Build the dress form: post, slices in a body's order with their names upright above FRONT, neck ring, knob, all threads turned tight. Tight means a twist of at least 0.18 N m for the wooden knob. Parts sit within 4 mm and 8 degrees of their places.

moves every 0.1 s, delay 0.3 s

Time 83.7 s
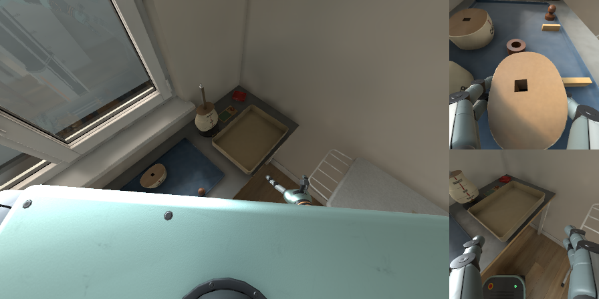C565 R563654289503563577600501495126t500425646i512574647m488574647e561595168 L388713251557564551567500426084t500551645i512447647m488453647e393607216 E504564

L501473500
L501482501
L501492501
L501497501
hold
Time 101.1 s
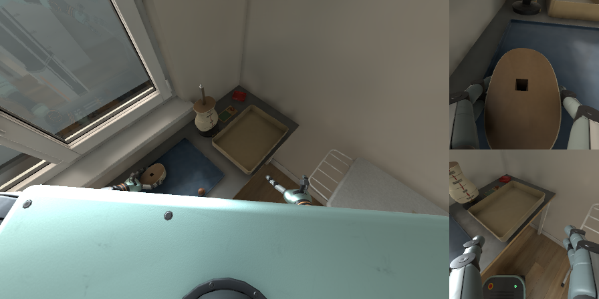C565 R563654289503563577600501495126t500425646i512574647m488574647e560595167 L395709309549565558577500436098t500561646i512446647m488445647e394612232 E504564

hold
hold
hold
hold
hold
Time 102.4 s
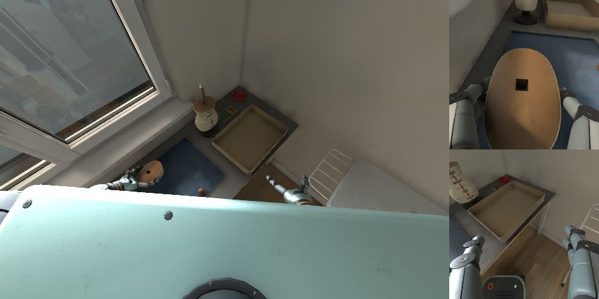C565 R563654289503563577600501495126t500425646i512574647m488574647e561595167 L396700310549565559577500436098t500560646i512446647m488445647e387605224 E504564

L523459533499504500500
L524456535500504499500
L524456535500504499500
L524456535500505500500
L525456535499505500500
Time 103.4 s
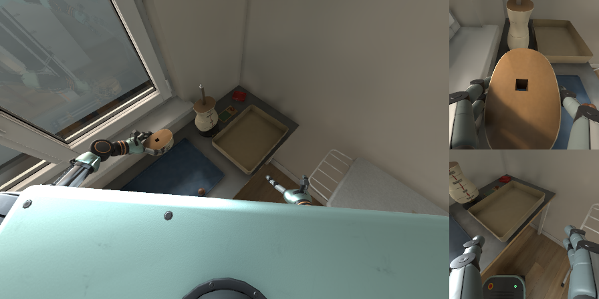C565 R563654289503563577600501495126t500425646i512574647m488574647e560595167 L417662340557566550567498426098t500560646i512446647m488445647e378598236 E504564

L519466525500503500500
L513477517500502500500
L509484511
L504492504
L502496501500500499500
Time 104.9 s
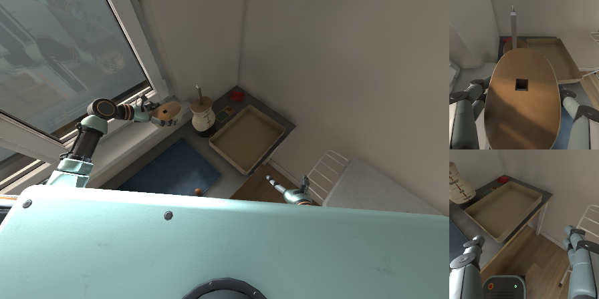C565 R565653289504563577600501495126t500425646i512574647m488574647e565595167 L433638360561565545561497421098t500560646i512446647m488445647e391605255 E504564

hold
hold
hold
hold
hold
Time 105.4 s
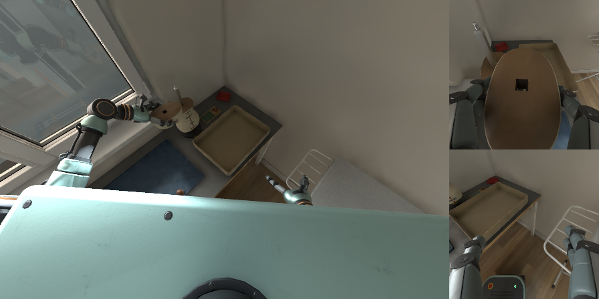C565 R561655289502563577600502495126t500425646i512574647m488574647e556595167 L429636360560567545561499421098t500560646i512446647m488445647e382605255 E504564

hold
hold
hold
hold
hold
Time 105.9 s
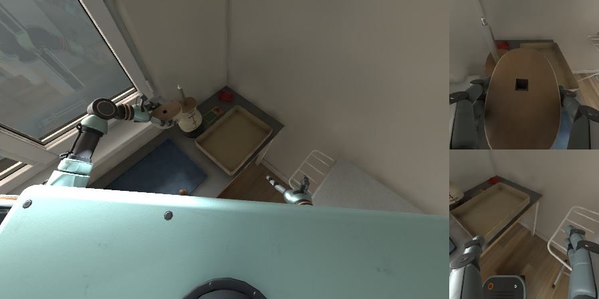C565 R563654289503563577600501495126t500425646i512574647m488574647e561595167 L432637360560566545561498421098t500560646i512446647m488445647e387605255 E504564

L501492501
L505483504500499500500
L508472510
L509463517500498500500
L509459526500497500500
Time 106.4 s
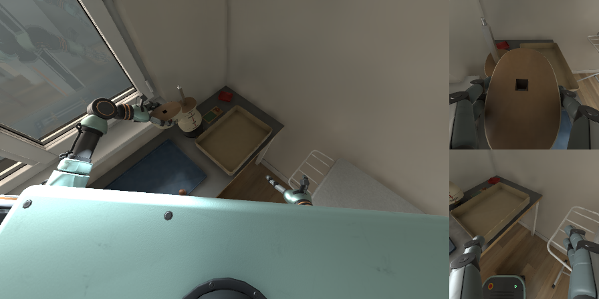C565 R563654289503563577600501495126t500425646i512574647m488574647e561595167 L432636360561566545561498421098t500560646i512446647m488445647e387605255 E504564

L509459536500496500500
L511468544500496500500
L513479549501496500500
L515491547501496501500
L514500539500496501500
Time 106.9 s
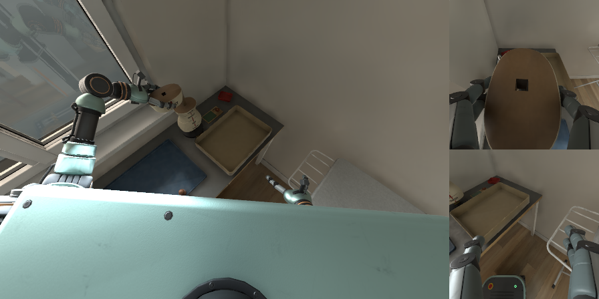C565 R563654289503563577600501495126t500425646i512574647m488574647e560595167 L435618372558566547565498424098t500560646i512446647m488445647e393605270 E504564

L510504526
L506504514501498500500
L503503505
L501501501
L501499500
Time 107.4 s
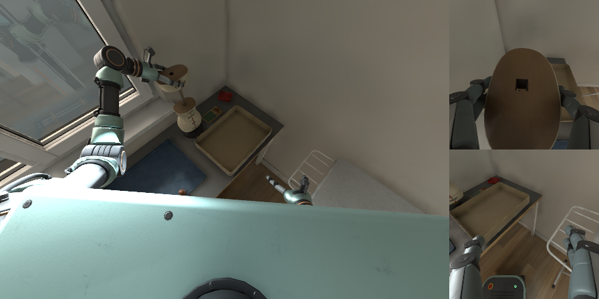C565 R563654288503563577600501495126t500425646i512574647m488574647e560595166 L441615394555566550569497428098t500560646i512446647m488445647e411603289 E504564

hold
hold
hold
hold
hold
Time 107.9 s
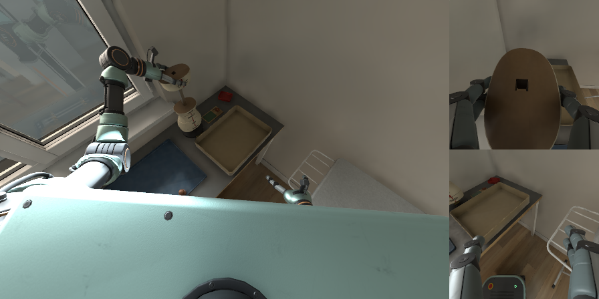C565 R563654289503563577600501495126t500425646i512574647m488574647e560595167 L442616396555566552570498428098t500560646i512446647m488445647e413603291 E504564

L500498497
L500498497
hold
hold
L500500499
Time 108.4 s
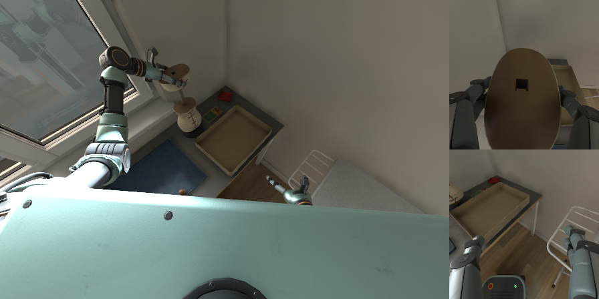C565 R563654289503563577600501495126t500425646i512574647m488574647e560595167 L442616396555566552570498428098t500560646i512446647m488445647e413603291 E504564

L501503499
L501506499500499500500
L501508499
L501510499
L501511499
L501510499
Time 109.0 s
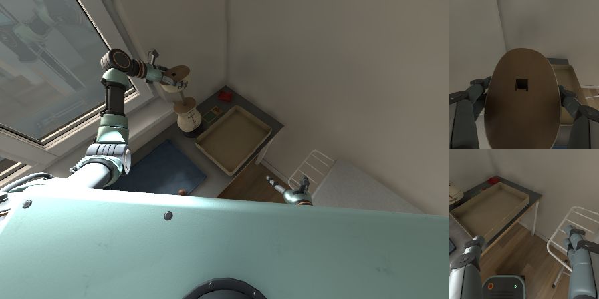C565 R563654289503563577600501495126t500425646i512574647m488574647e560595167 L442618396554566552570498429098t500560646i512446647m488445647e413604290 E504564

L501508499
L500508499
L500508498
L500507498
L500505499
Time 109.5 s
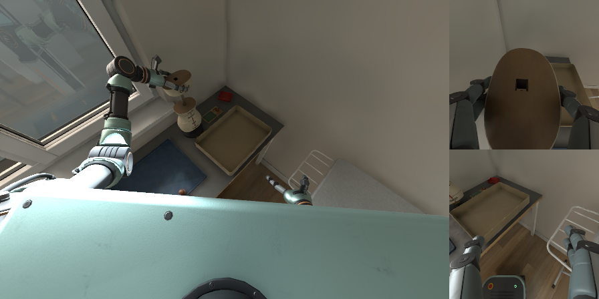C565 R563654289503563577600501495126t500425646i512574647m488574647e560595167 L443624396554566552570498429098t500560646i512446647m488445647e414605289 E504564

L500504499
L501503499
hold
hold
hold
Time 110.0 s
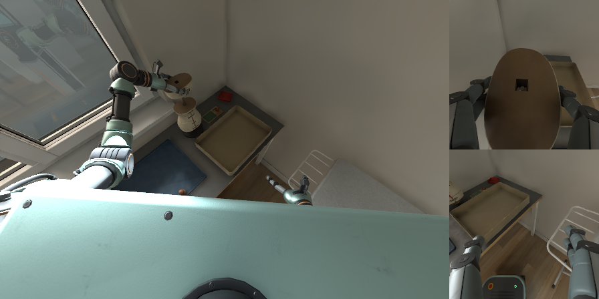C565 R563654289503563577600501495126t500425646i512574647m488574647e560595167 L443628396554566552570498429098t500560646i512446647m488445647e414606288 E504564

L500503498
L500509498
L500519498
L500527499
L501534499
L501535499
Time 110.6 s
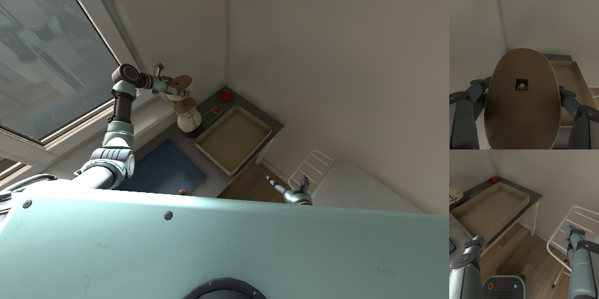C565 R563654289503563577600501495126t500425646i512574647m488574647e560595167 L443631396554566552570498429098t500560646i512446647m488445647e415606288 E504564

L500534498
L500527498
L500519499
L501512499
L501505499
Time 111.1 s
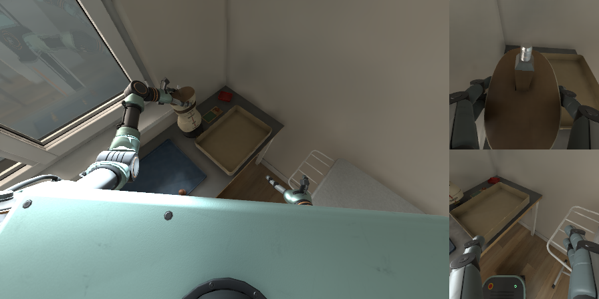C565 R563654289503563577600501495126t500425646i512574647m488574647e560595167 L442649396554566552570498429098t500560646i512446647m488445647e418608286 E504564

L500502499
hold
hold
hold
L500501499t500470499i500524500m500521500
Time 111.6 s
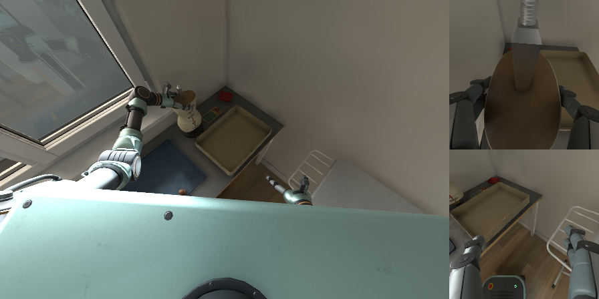C565 R563654289503563577600501495126t500425646i512574647m488574647e560595167 L443654396554566552570498429098t500560646i512446647m488445647e419608287 E504564

Lt500475500i500518501m500514501
Lt500500501i500495500m500494500
Lt500526492i500472494m500472494
Lt500536484i500457484m500457484
Lt500533482i500466486m500467486
Lt500519487i500481489m500481489
Li500490493m500490493
Lt500507494i500493495
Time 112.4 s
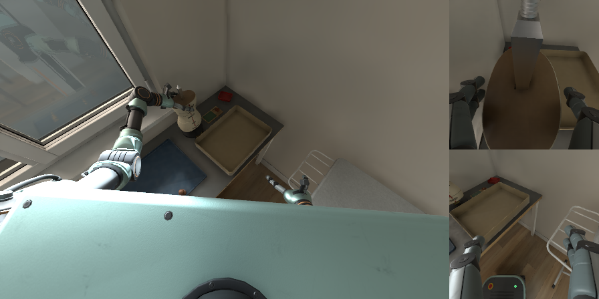C565 R563654289503563577600501495126t500425646i512574647m488574647e560595167 L443655396554566552571498429126t500582640i512420642m488420642e419608287 E504564

Lt500503497
L500498499t500497502i500505502m500504502
L498495497t500495504i500505503m500505503
L495492493i500505503m500505503
L489487488t500495504i500503502m500503502
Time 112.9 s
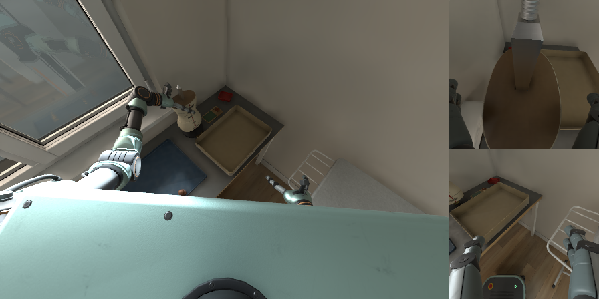C565 R563654289503563577600501495126t500425646i512574647m488574647e560595167 L443655396554566552570498429126t500601626i512398629m488398629e419608287 E504564

L484484483500499500500t500499501i500501500m500501500
L478485476499496501500
L474490469498494502500i500499499
L470499463497490503500
L467508459495487503500
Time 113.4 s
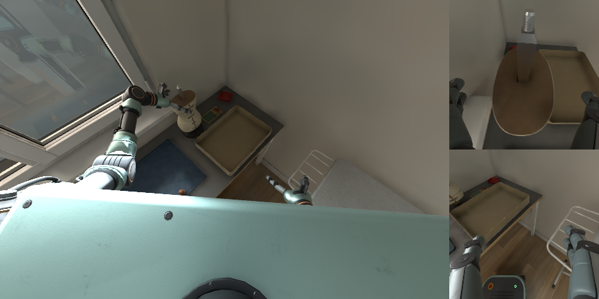C565 R563654289503563577600501495126t500425646i512574647m488574647e560595167 L438650392554566553571498430126t500595631i512405633m488404633e414610282 E504564

L465515456494485503500
L464517455494483504500
L463519453494482504500
L464518455494483503500
L463519454493483503500
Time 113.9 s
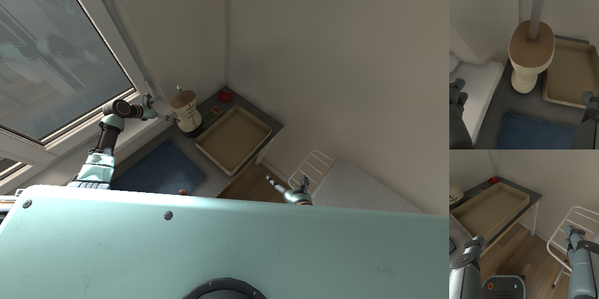C565 R563654289503563577600501495126t500425646i512574647m488574647e560595167 L421652373539572557584498445126t500596631i512406633m488406633e397612261 E504564

L464519455492483502500
L463520454492482502500
L464518456493482502500
L463519455492482501500
L464519456492483500500
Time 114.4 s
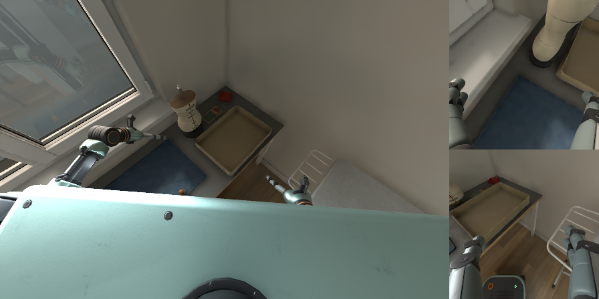C565 R563654289503563577600501495126t500425646i512574647m488574647e560595167 L401662349516581556597498475126t500596631i512406633m488406633e379600239 E504564

L463519455492482500500
L463518456492482500500
L463518456492482499500
L464519456492483499500
L463519456493483498500
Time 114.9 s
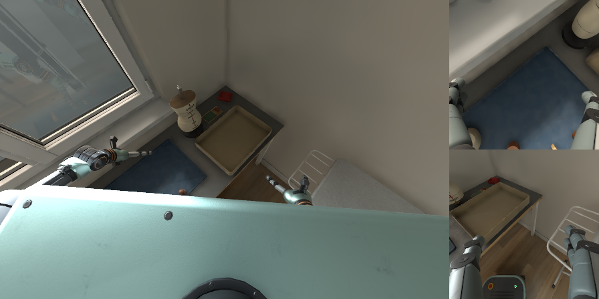C565 R563654289503563577600501495126t500425646i512574647m488574647e561595167 L380673325498589546600499507126t500596631i512406633m488406633e367580232 E504564

L463518456493482498500
L463518456492482498500
L464518456493483497500
L462519454493482496500
L463519456493483496500
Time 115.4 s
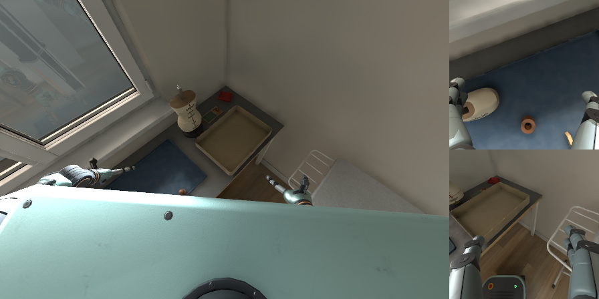C565 R563654289503563577600501495126t500425646i512574647m488574647e561595167 L360684301488594531592499539126t500596631i512406633m488406633e362567233 E504564

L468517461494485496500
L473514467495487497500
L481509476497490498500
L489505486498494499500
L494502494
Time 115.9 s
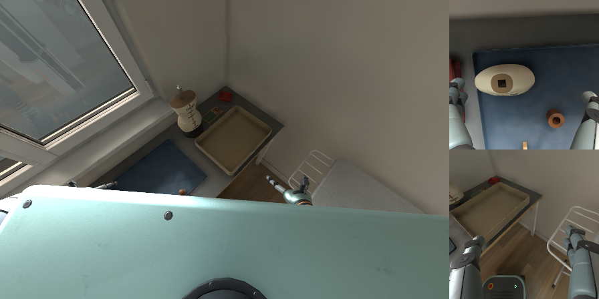C565 R563654289503563577600501495126t500425646i512574647m488574647e561595168 L340694278488598515576499565126t500596631i512406633m488406633e365572227 E504564

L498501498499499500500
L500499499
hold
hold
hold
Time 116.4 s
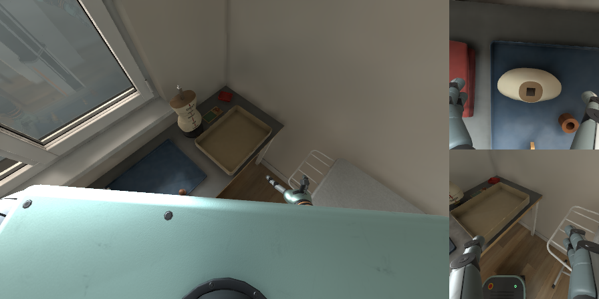C565 R563654289503563577600501495126t500425646i512574647m488574647e561595168 L333698271489599511569500573126t500596631i512406633m488406633e367576225 E504564

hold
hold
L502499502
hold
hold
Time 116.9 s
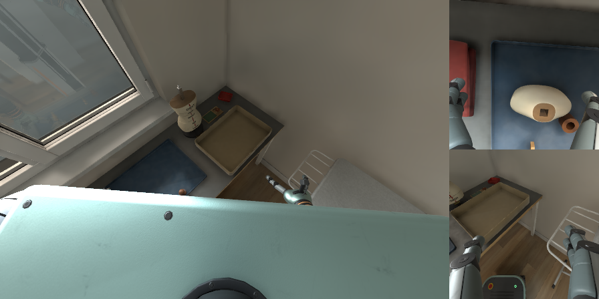C565 R563654289503563577600501495126t500425646i512574647m488574647e561595168 L333697271489599510569500573126t500596631i512406633m488406633e367576225 E504564

hold
L507500499
L515500498500501500500
L525500496
L533501495500502500500
L536504495
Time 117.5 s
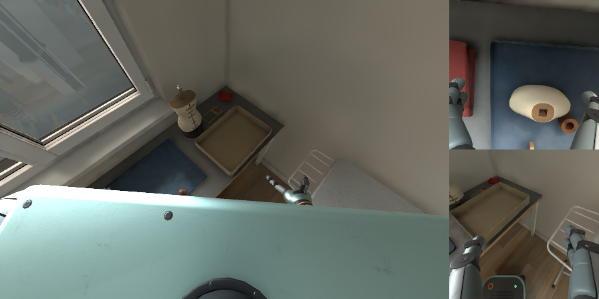C565 R563654289503563577600501495126t500425646i512574647m488574647e561595168 L335698271489599510569500573126t500596631i512406633m488406633e367576225 E504564

L533507495501502500500
L523514497
L512522499
L505525502
L501524502
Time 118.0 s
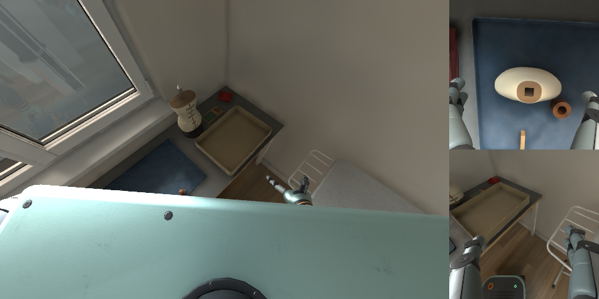C565 R563654289503563577600501495126t500425646i512574647m488574647e561595168 L350700268489599511571500571126t500596631i512406633m488406633e367575220 E504564

L499519502
L500515501
L501510501
L501506501
hold
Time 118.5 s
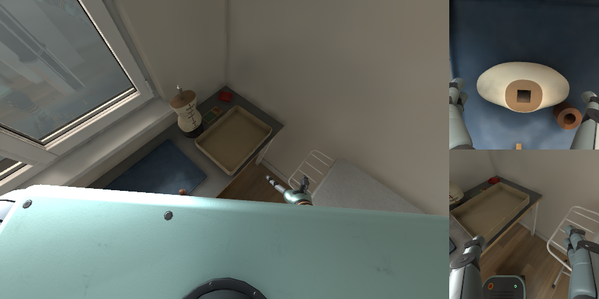C565 R563654289503563577600501495126t500425646i512574647m488574647e561595168 L353712269489599512571499570126t500596631i512406633m488406633e377591217 E504564

L500500500
hold
hold
Lt500496503i500505503m500505503
Lt500496504i500505504m500505504
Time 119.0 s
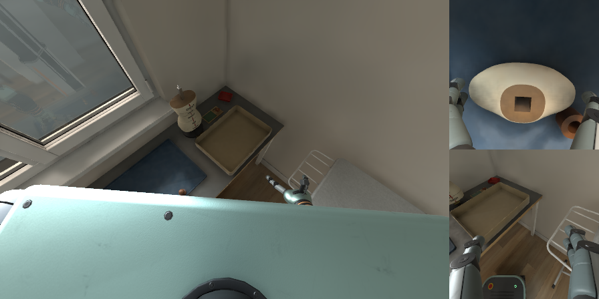C565 R563654289503563577600501495126t500425646i512574647m488574647e560595168 L352715269489599512571499570126t500596631i512406633m488406633e380595218 E504564

Lt500496504i500505504m500505504
Lt500496504i500506504m500506504
Lt500494505i500507505m500507505
Lt500492505i500506504m500506504
Lt500491506i500506504m500506504
Lt500491504i500505502m500505502
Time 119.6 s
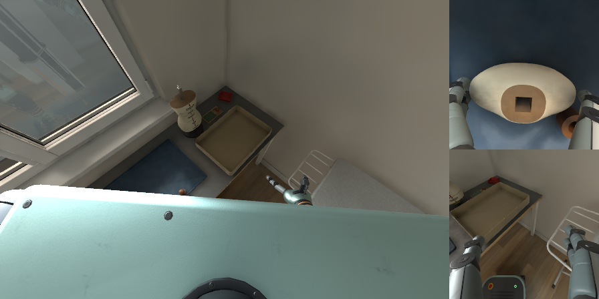C565 R563654289503563577600501495126t500425646i512574647m488574647e560595168 L352715269489599512571499570126t500592635i512411638m488411638e380595218 E504564

Lt500480509i500515506m500514506
Lt500469511i500525509m500523508
L501499500t500466511i500528510m500526509
L500495500i500527509
L500490500
L500479501i500527509
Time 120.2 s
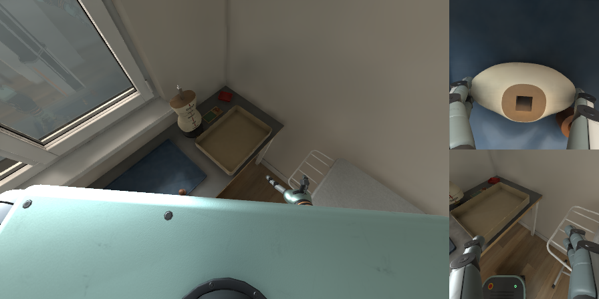C565 R563654289503563577600501495126t500425646i512574647m488574647e560595168 L352715269489599512571499570126t500585640i512416640m488417641e380595218 E504564

L501470501
L501470501
L502477500
L501487500
L501495500
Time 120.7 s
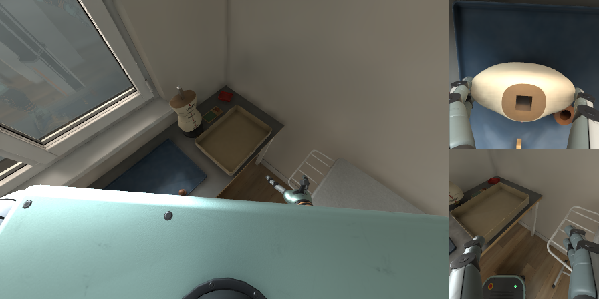C565 R563654289503563577600501495126t500425646i512574647m488574647e561595168 L352706269489599512571500570126t500584640i512416640m488417641e374586217 E504564

hold
hold
L503501506
L505502514t500468510i500528509m500526509
L509500525
L514496534499499500500
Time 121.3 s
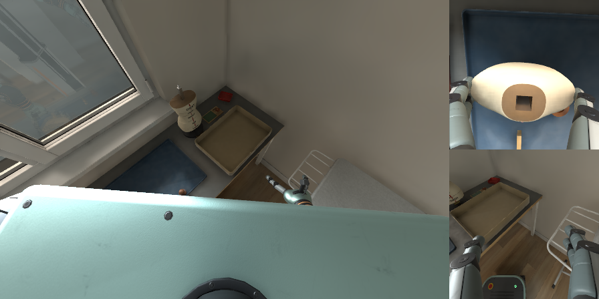C565 R563654289503563577600501495126t500425646i512574647m488574647e561595168 L353701269489599512571499570126t500584640i512416640m488417641e369578219 E504564

L518488543
L521481549500499500500
L521474548
L522469548
L522466547
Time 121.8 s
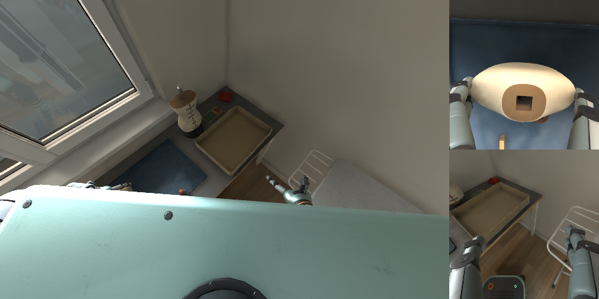C565 R563654289503563577600501495126t500425646i512574647m488574647e561595168 L358700284489599511570500571126t500585640i512416641m488417641e372585223 E504564

L523464547
L523463546
L523463545
L523463544t500468510i500529509
L523464542
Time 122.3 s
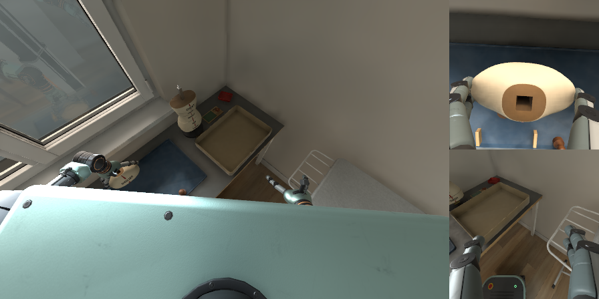C565 R563654289503563577600501495126t500425646i512574647m488574647e561595167 L369685309489599511570500571126t500585640i512416641m488417641e372589233 E504564

L524462543
L524462543
L524462543
L525463541
L526461542
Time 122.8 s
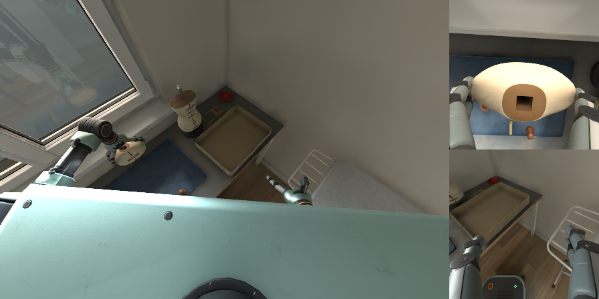C565 R563654289503563577600501495126t500425646i512574647m488574647e560595167 L381666332489599511570500571126t500585639i512417641m488417641e380600247 E504564

L526462541
L527462541501500500500
L528462541
L528463539
L529463540
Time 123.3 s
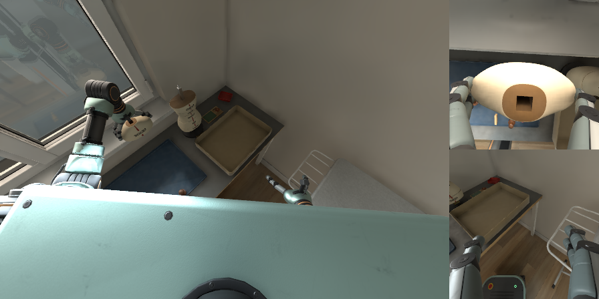C565 R563654289503563577600501495126t500425646i512574647m488574647e560595167 L394646354489599511570500571126t500585639i512417641m488417641e397607271 E504564

L531464539
L533465538
L536467538
L538471536
L541478532
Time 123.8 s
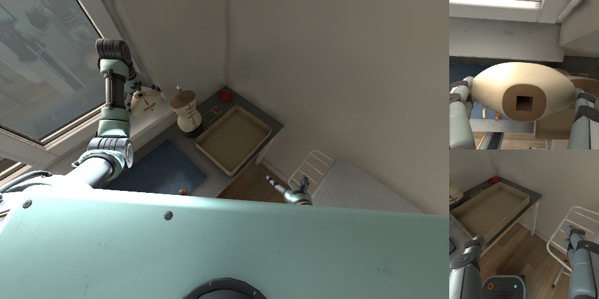C565 R563654289503563577600501495126t500425646i512574647m488574647e560595167 L409627376489599511570500571126t500585639i512417641m488417641e417600296 E504564

L544486526
L543495519
L537502512
L526505505501499500500
L516504501
